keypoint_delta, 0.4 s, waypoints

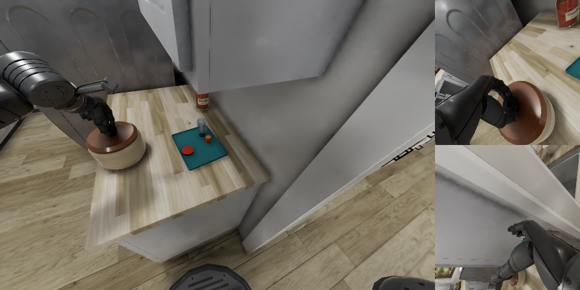R 143 -81 110, -80 2 61, 57 37 73, 96, tips 15 -12 123, 21 106 124, 4 106 125, -13 107 122, -28 104 102. L -341 322 371, -1 100 1, 34 1 -94, 35, tips 16 -21 124, 23 -71 125, 6 -71 125, -10 -43 56, -22 -42 51. Base. Camera 460, 4 72 69, 100 -6 0

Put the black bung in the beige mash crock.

R500500500 L500512501498500503501500495t500501500i500499500m500499500r500500500l501500501 B500500500
